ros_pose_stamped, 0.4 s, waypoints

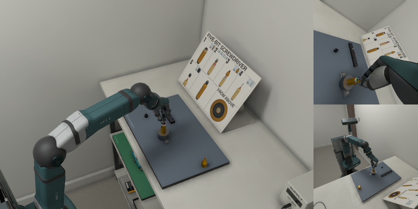R 582 59 126, 8 -20 -98, 93 37 0, 0, tips 15 40 125, 16 55 126, 7 44 70. Camera 4 -702 1068, 43 60 -67, 82 -57 1
pose: {position: {x: 0.5824, y: 0.0586, z: 0.1260}, orientation: {x: 0.556, y: 0.824, z: -0.060, w: 0.089}}
gripper: {position: 0.0000}
thumb: {thumb_x: 0.0152, thumb_y: 0.0395, thumb_z: 0.1248}
index: {index_x: 0.0160, index_y: 0.0553, index_z: 0.1260}
middle: {middle_x: 0.0065, middle_y: 0.0439, middle_z: 0.0701}

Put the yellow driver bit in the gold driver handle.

pose: {position: {x: 0.5824, y: 0.0586, z: 0.1223}, orientation: {x: 0.556, y: 0.825, z: -0.060, w: 0.087}}
thumb: {thumb_x: 0.0150, thumb_y: 0.0430, thumb_z: 0.1238}
index: {index_x: 0.0165, index_y: 0.0521, index_z: 0.1251}
middle: {middle_x: 0.0065, middle_y: 0.0438, middle_z: 0.0708}
